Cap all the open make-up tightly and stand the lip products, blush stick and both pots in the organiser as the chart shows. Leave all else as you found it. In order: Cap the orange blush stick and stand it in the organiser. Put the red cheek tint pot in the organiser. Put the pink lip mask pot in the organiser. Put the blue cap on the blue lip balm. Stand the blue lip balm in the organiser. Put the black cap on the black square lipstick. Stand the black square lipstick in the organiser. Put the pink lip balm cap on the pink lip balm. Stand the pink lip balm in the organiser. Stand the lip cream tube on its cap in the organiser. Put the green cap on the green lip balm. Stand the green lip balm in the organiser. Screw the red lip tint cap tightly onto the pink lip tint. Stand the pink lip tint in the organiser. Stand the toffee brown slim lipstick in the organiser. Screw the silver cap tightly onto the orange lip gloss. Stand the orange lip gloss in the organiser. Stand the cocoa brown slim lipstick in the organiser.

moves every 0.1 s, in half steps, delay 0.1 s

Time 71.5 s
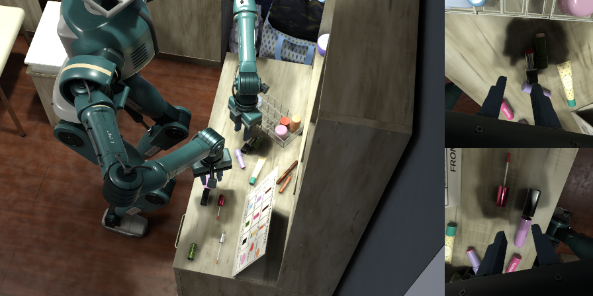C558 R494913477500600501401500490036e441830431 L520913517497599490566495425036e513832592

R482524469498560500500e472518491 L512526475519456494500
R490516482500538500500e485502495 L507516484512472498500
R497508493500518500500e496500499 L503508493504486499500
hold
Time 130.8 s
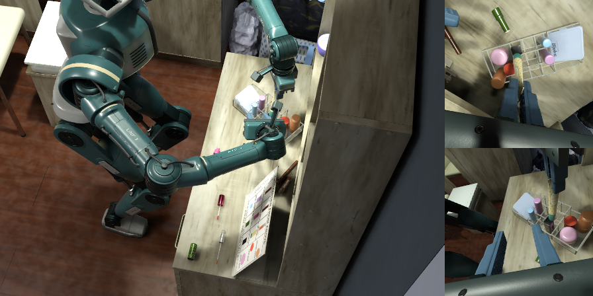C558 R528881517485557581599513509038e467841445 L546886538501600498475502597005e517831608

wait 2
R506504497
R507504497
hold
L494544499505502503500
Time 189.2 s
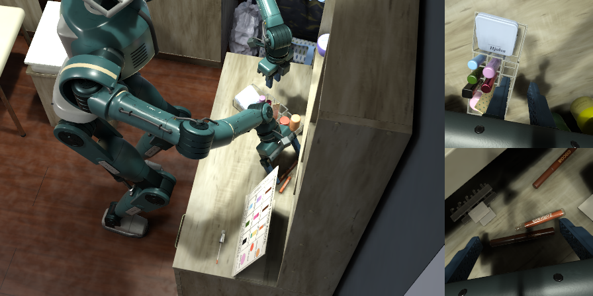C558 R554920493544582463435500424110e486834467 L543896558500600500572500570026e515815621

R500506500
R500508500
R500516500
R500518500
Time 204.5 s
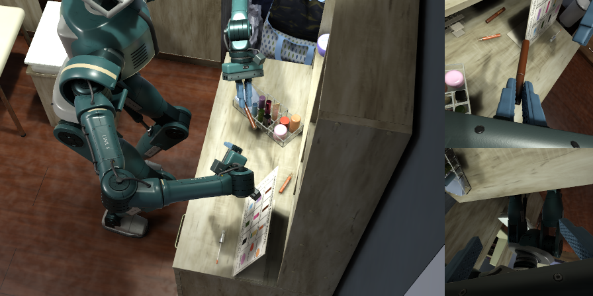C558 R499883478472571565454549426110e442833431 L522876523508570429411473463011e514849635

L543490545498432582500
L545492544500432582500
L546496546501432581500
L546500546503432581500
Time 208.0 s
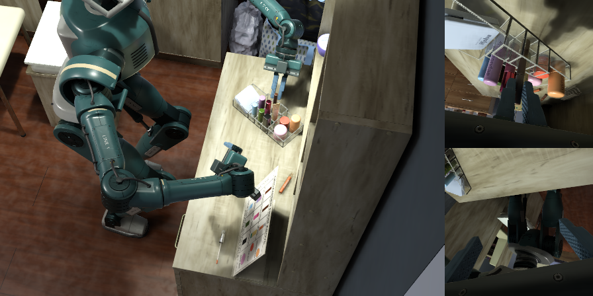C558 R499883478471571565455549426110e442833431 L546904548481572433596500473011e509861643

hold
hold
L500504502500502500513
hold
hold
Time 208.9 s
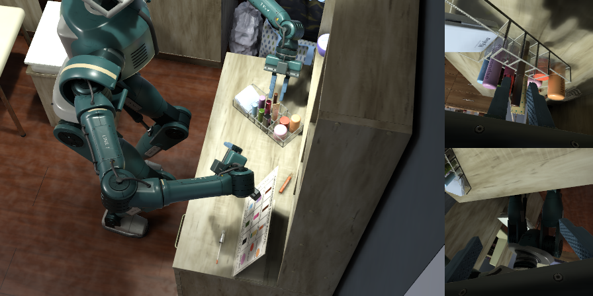C558 R499883478471571565454549426110e442833431 L546904548480572433596500472024e509861642

hold
hold
R521514537481506485480 L500462500
R546530570462512473500 L500430500
R564534579455514466500 L500444500
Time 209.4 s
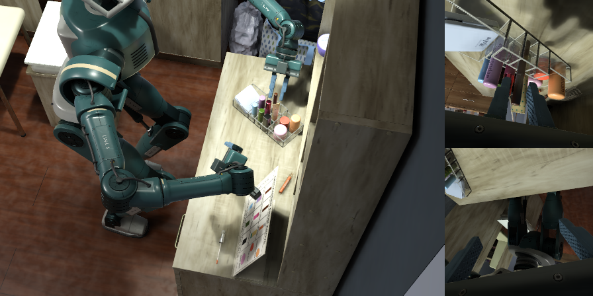C558 R502886483478578558456545423101e444832431 L546899548481572433596500472024e509858643

R578538568454514464500 L500482500
R590540556454514464500
R598542542456516464500
R603542525456516462500e579480552
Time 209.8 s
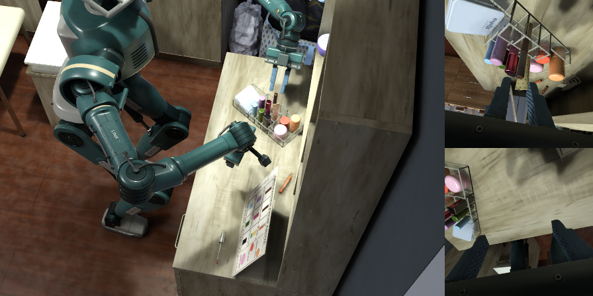C558 R519894497505596529457528414090e459829439 L546895548480572433596500472024e510857643

R605546504454514462500e581484562
R604546478454514462500 Le502492502
R595544455456514464500
R578538438459514467500
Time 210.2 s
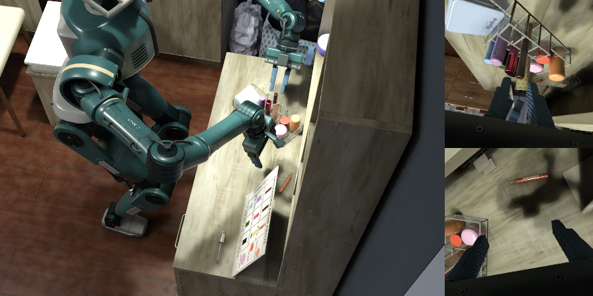C558 R541904496532595495453512412090e473828450 L546895548480572433596500472024e510856644

R561530435464512470500
R539520450473508479500
R522512467483506487500
R511506482
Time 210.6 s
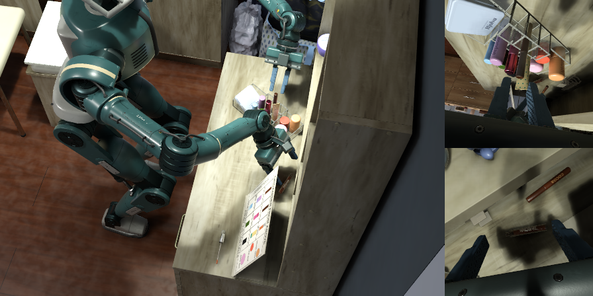C558 R552910485546585474449502414090e477830454 L546895548480572433596500472024e510856644

R503502493497500496500
hold
R500500500
hold
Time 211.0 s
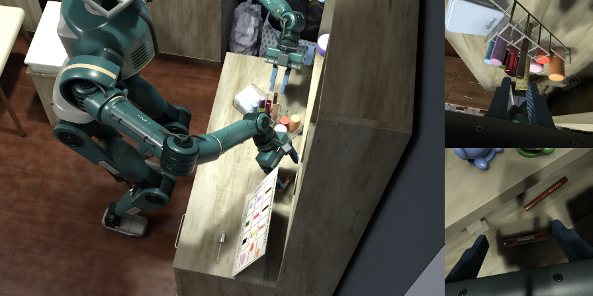C558 R553910483549582470448500415090e477831454 L546895548480572433596500472024e510856644

hold
hold
R500510500500502500503
R500520500
R500524500
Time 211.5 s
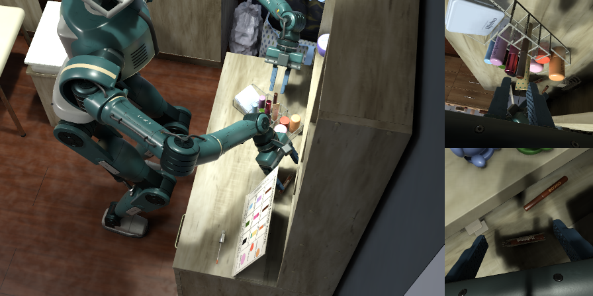C558 R553912483549582470447500415093e477833454 L546895548480572433596500472024e510856644

R500524500
R498524500e508510509
R498524502e508506509
R500522502500502500500
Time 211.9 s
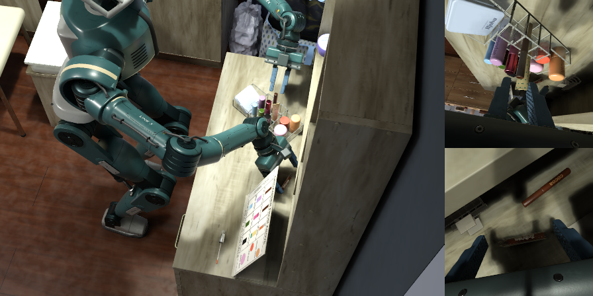C558 R553917483549582470447500415093e479835456 L546895548480572433596500472024e510856644

R500522500
R500522500
R500522500
R498520500
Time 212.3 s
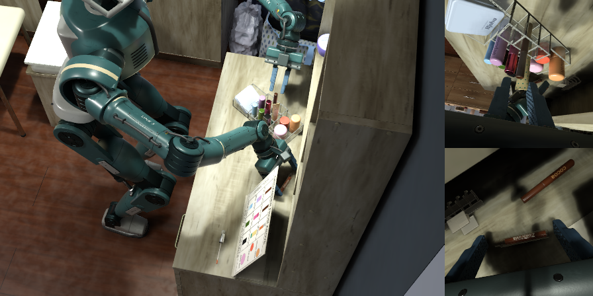C558 R553922483548582469446500416093e479838457 L546895548480572433596500472024e510856644

R500518500
R500512500
hold
hold
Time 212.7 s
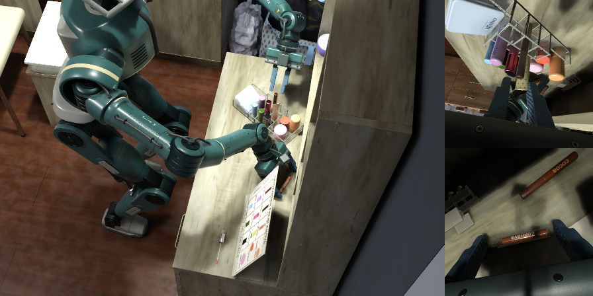C558 R553925483549582469446500416093e480839457 L546895548480572433596500472024e510856644

R500500500500500502476
hold
R500500500500500500500
hold
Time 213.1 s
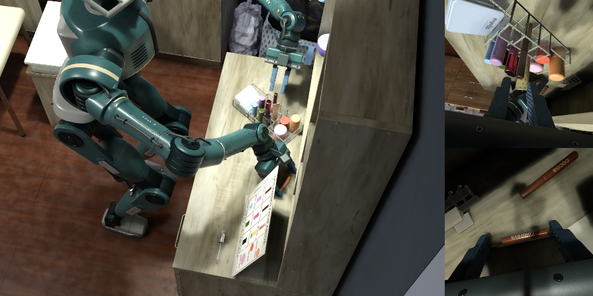C558 R553925483548582469446500416082e480839458 L546895548480572433596500472024e510856644

hold
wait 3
R500466500 L488480492484522470503
R498432502502500500500 L477462484468546441500
R495416507510504498500e484450481 L468456480463554426500
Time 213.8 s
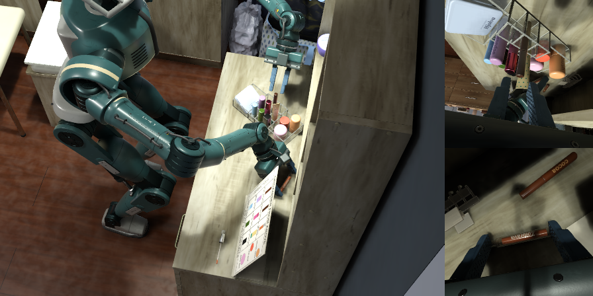C558 R553923483548582469446500416081e479838457 L545893548482570431594491466027e509856645

R491422516520510498500e479458478 L463462477464552421500
R480428534539522501500e470470469 L461466475466548419500
R466436555557532501500e465486464 L461468475468546417500
R458446569564536504500e465494466 L458472473471542414500
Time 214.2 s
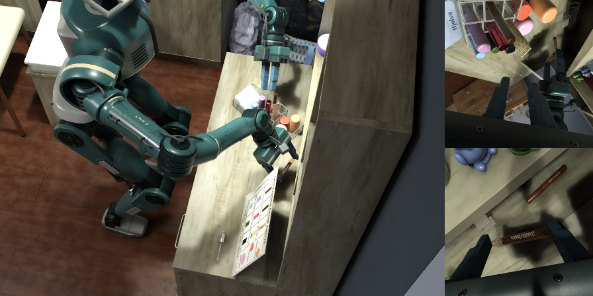C558 R550904489546587482437518425081e472829449 L536884542492557418545429447027e503862653

R455452574565536508500e470496473 L461474469473538416500
R452456579563538512500 L468488461480532427500
R450458581562540516500 L477498456485522442500
R449462583559538523500 L488502470492512467500
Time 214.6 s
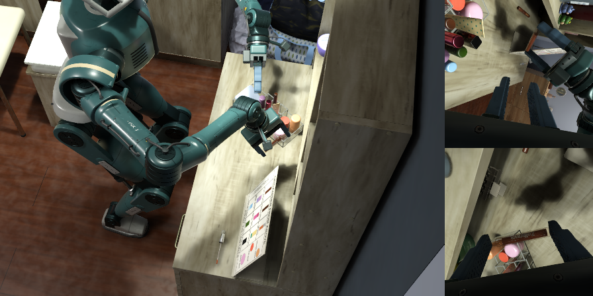C558 R540893505540591513418541460081e467829444 L529880535500544410484411457027e501867653

R449466583558536525500
R454478576552532527500 L500500500
R461492563544528526500
R474498544530520521500
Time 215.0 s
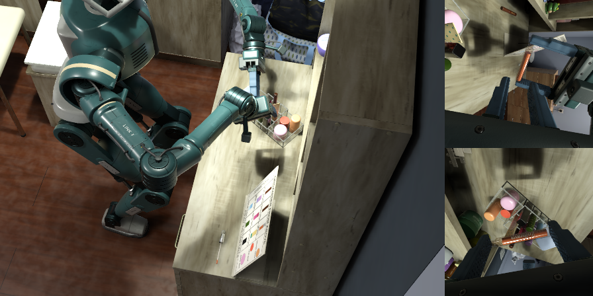C558 R529887522529587539405532499081e465832443 L528880532501541409474412460027e501867652

R483500528519512513500
R492500512509504506500
hold
R500500500
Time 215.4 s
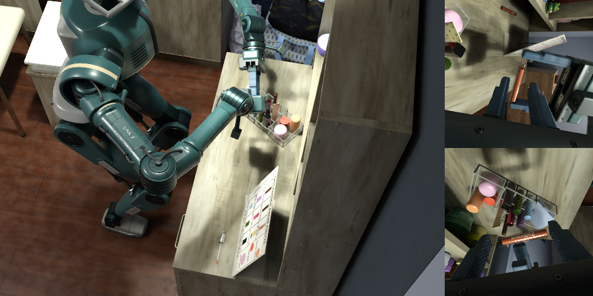C558 R526886527525584548403523510081e465834442 L528880532501541409474412460027e501867652

hold
R500500500
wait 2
L499502494500500498500
L500504488
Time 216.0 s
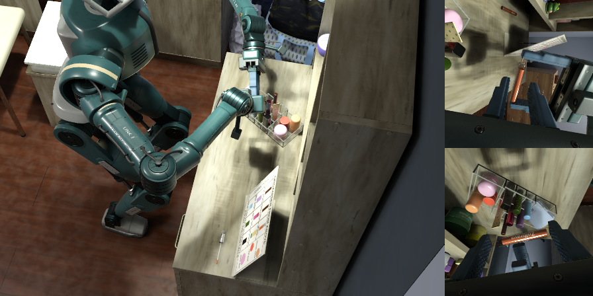C558 R526886527525584548403523510081e465834442 L528880532501541409474412460027e501867652

L500508480
L499512474
L501514471
L501512473
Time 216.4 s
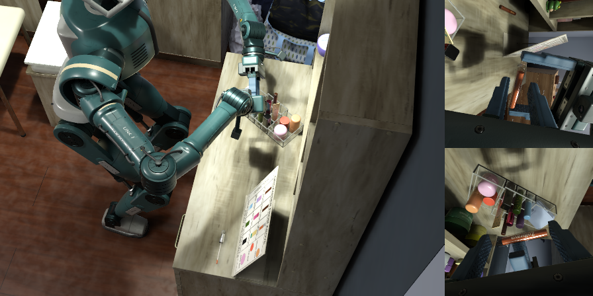C558 R526886527525584548403523510081e465834442 L528882527501541409474412460027e503869647

L499506484
hold
L500500500
L500500500500500498473
hold
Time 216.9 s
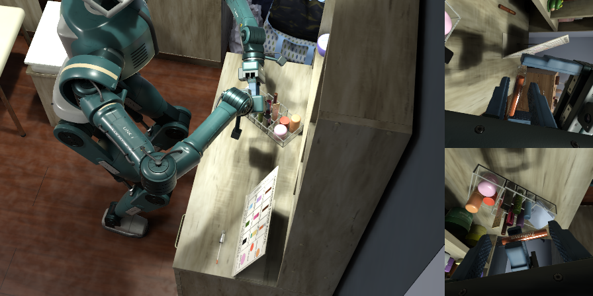C558 R526886527525584548403523510081e465834442 L528883525501541409474412460027e503870646

hold
hold
hold
hold
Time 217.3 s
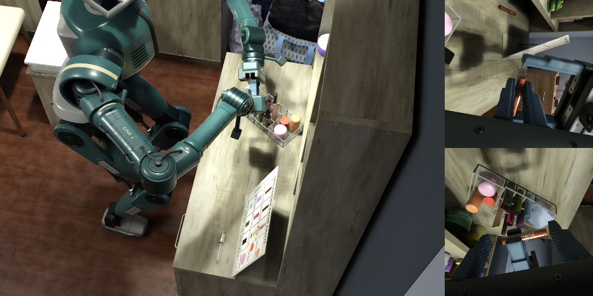C558 R526886527525584548403523510081e465834442 L528883525502541409473413460012e503870646

hold
hold
R500502500500500500520
hold
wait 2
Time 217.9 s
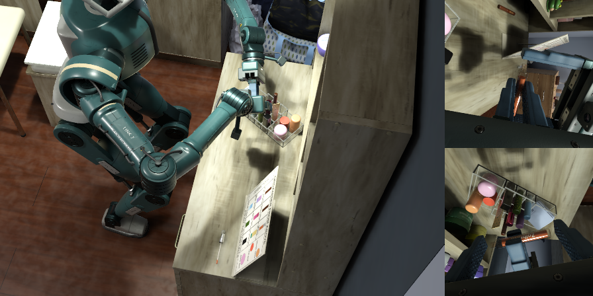C558 R526887527525584548403523510100e464834442 L528883525502541409473412460012e503870646

hold
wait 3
R490472482
R482450459498502500460e465472478
R474468428483504505460
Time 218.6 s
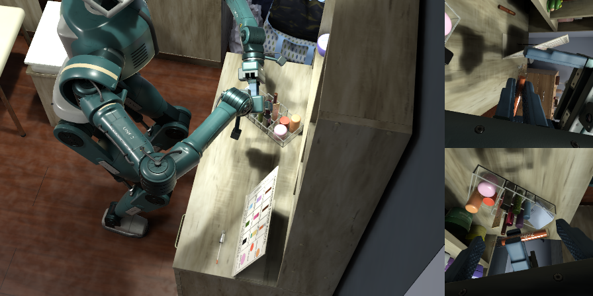C558 R525885525525584548403523510101e463833441 L528883525502541409473412460012e503870646

R471504404466506513460 L500500500
R470532390454508517460
R471546383450508518460
R473552381450510518460
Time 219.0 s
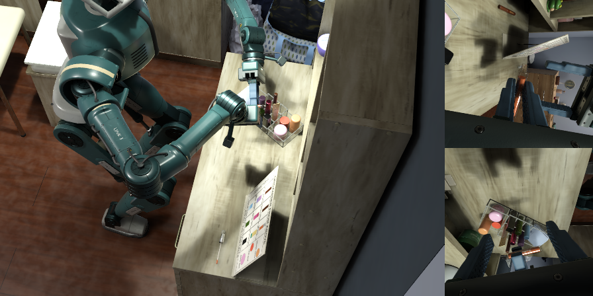C558 R519884503519595523402518509066e455827437 L528883525502541409473412460012e503870646

R473554381450510518467e493492497
R471554381450510518500
R471552381450510516500
R471554381448510516500
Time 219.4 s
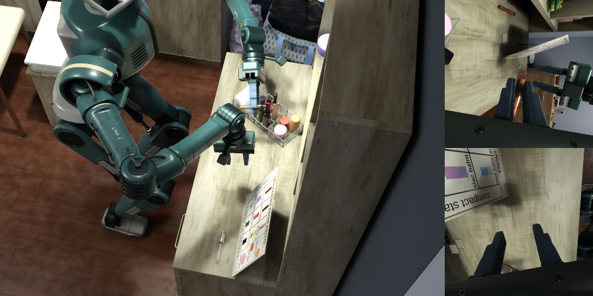C558 R513895478508599488401509512030e453827436 L528883525502541409473412460012e503870646

R473554383448510516500
R474552385448510516500e516510507
R474552389450508516500e523512512
R477548401454508513500
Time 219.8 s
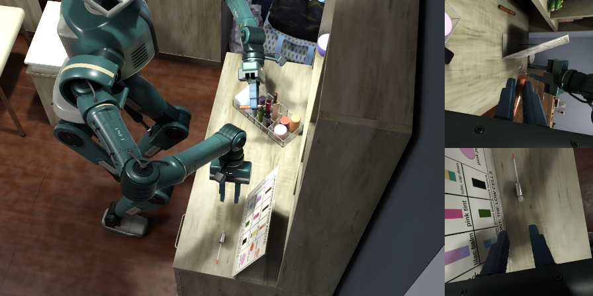C558 R507905456496590456401503516029e455829436 L528883525502541409473412460012e503870646

R480544416459506510500
R487532441471504508500
R491522465483502505500e505528503 Le500500498
R495510485e498520498
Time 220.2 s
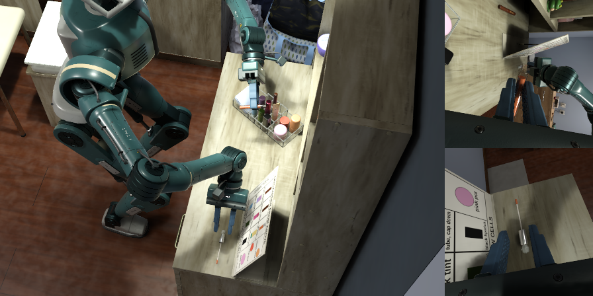C558 R503915437486572433402500520029e459835438 L528883525502541409473412460012e503870646

Re498508498
hold
R500500502498500500500
R500500500
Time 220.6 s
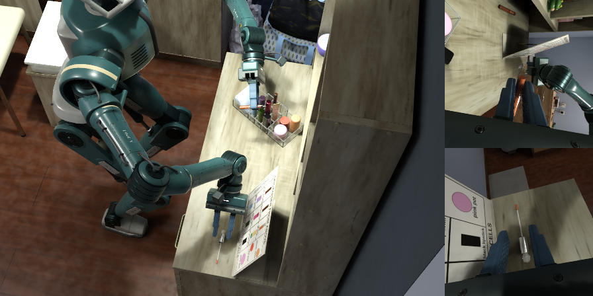C558 R503916436486571431402500521029e458836438 L528883525502541409473412460012e503870646

R500500500500500500500
hold
hold
R500508500
R500518502
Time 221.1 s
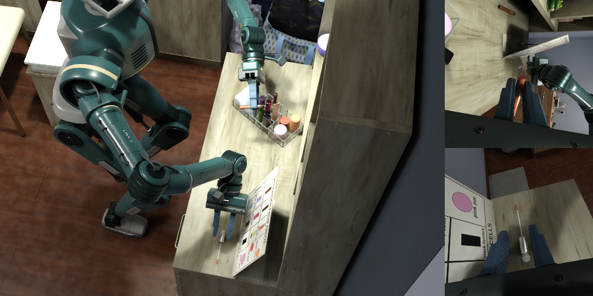C558 R503916436486571431402500521029e459836438 L528883525502541409473412460012e503870646

R500522502500498500500
R500520502
hold
R500506500
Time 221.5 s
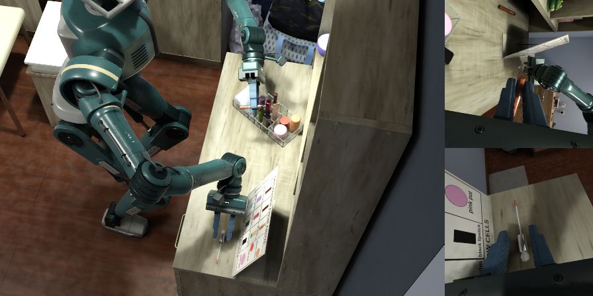C558 R503920437486571431402500520029e460838439 L528883525502541409473412460012e503870646

R500510500
R500516500
R500520500
R500520500
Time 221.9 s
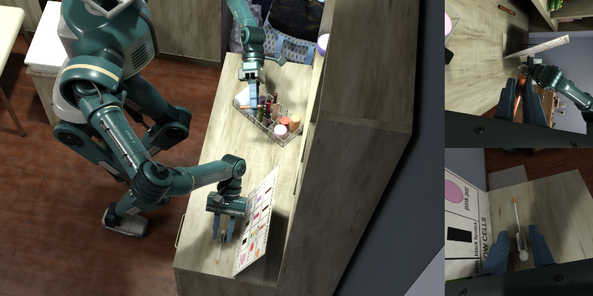C558 R503922437486571431402500520029e460840440 L528883525502541409473412460012e503870646

R500512500
hold
hold
R500502500500500500471
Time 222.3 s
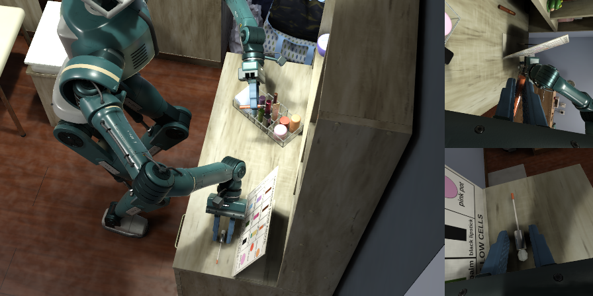C558 R503924437486571431402500520029e461841440 L528883525502541409473412460012e503870646

hold
hold
hold
hold
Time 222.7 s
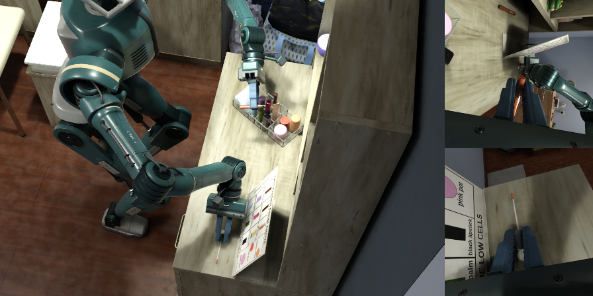C558 R503924437486571431402500520012e461841440 L528883525502541409473412460012e503870646

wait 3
R503466506505488505500 L506500540508524480500
R505434517511474514500 L509502580514546459500
R510424541519454525500 L509506600513558451500
R514434560523436534500 L509518598511560451500
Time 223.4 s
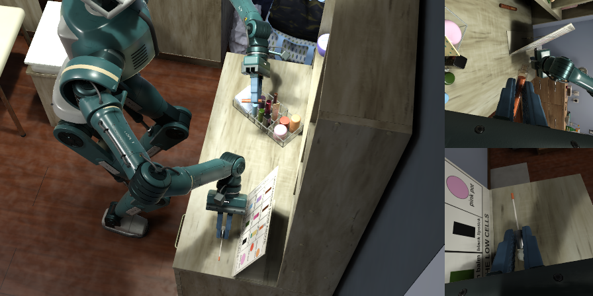C558 R503915440490574433400492506012e457835437 L529884536491548413448423463012e502867652

R518444574523424536500e494454499 L511524598507562454500
R520450580521420537500 L509524600506564456500
R521454586519418533500 L510524602502566457500
R521456588516416530500 L510520596498566460500
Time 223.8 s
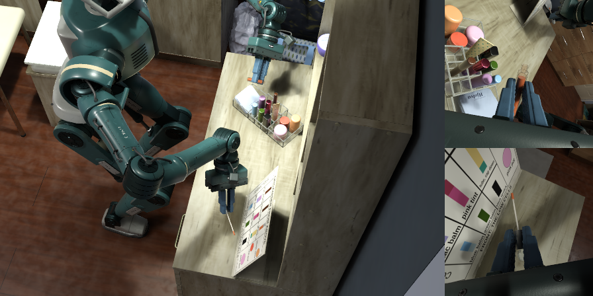C558 R507904453502582443414473457012e456828437 L531888554475557422417445487012e500866656

R519458588513414526500 L510508571496556470500
R519458588511412524500 L509494545498544478500
R521460590508412521500e515468515 L506492521500524488500
R521462590503412516500e518470517
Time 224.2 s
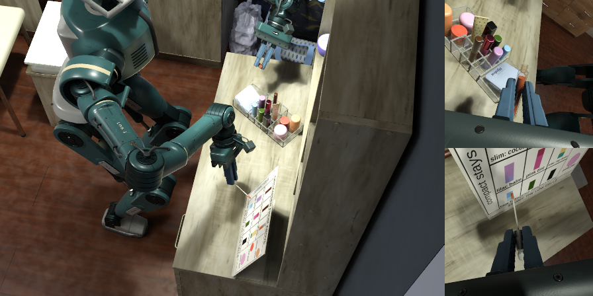C558 R512894475518590461472466410012e459820440 L533889570459564435409468526012e501863656

R520460592500410512500e518472519 L500500502500502498500
R520462592498410509500e518474519
R520460592495410505500e521476524 L500498500500500500500
R520462592492410502500e518478521
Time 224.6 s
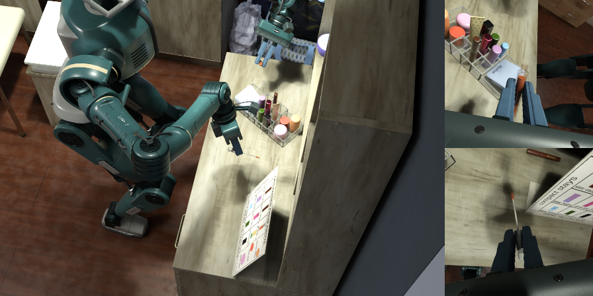C558 R515886492530592475530466411012e462815444 L533889570459565436409469528012e501863656

R520462592489410496500e519476523
R520462594488410492500
R520462594484412489500 L502500500
R520462594481412485500
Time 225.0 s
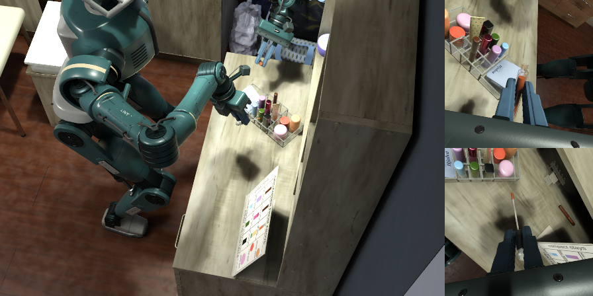C558 R520878512543590493577459451012e467811449 L533889570459565436409469527012e501863656

R518464594480414481500e523478534
R518464594479414478500e521478537
R519464596476416472500e524480540
R518468594474422470500
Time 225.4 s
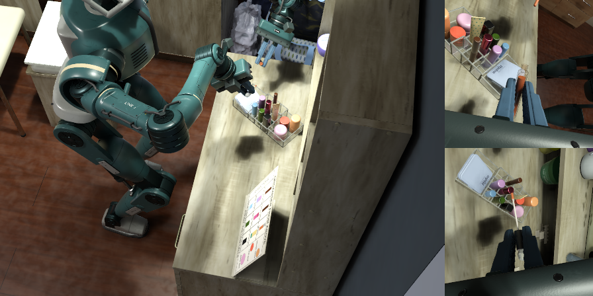C558 R524869535554583514580444521012e474805459 L534889570459565436409469527012e501863656

R514482581479438474500
R508498564486458480500
R504504542491474487500
R503504526495484493500
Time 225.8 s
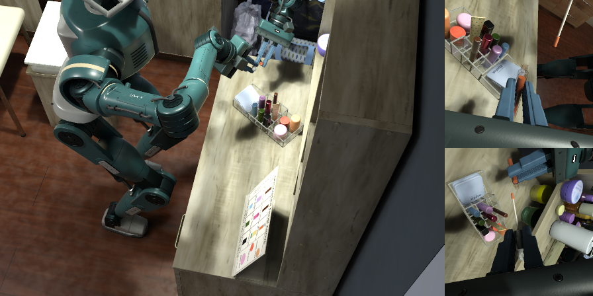C558 R527866552560576527553438557012e479804467 L534889570459565436409469527012e501862656

R502502512497492496500
hold
hold
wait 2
R506504497 L500498498
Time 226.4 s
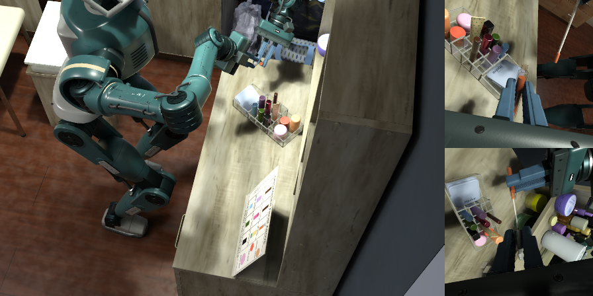C558 R527867554560575528549438561012e479804468 L534889570459565436409469527012e501862656

R511508496
R515510495 L500498498
R517508495500502498500 L500498498
R517508495
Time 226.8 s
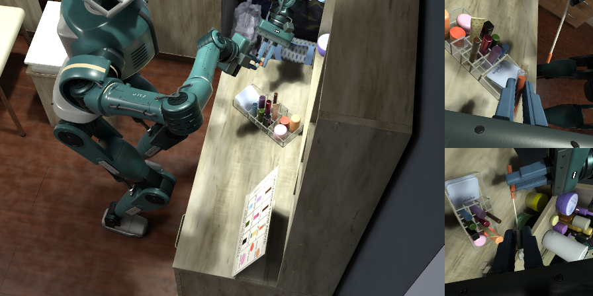C558 R530868553560575528549438561012e480806467 L534889570459565436409469527012e501862656

R515508495 L500498498
R513508495
R511506496 L502498498
R507504497
